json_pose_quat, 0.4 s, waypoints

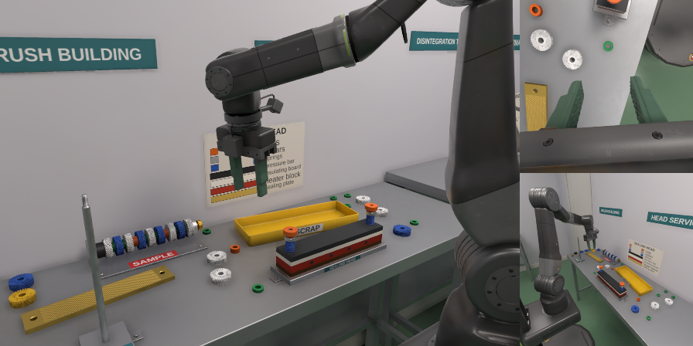R 445 210 1026, 3 -11 -99, -95 -31 0, 50. Base. Camera -174 582 1283, 80 -51 -30, -54 -84 0
{"arm": {"position": [0.445, 0.210, 1.026], "rotation": [0.036, 0.807, -0.587, 0.046], "gripper": 0.050}, "base": [0.000, 0.000, 0.000]}

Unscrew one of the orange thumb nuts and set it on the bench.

{"arm": {"position": [0.456, 0.102, 0.946], "rotation": [0.005, 0.651, -0.759, 0.003]}}
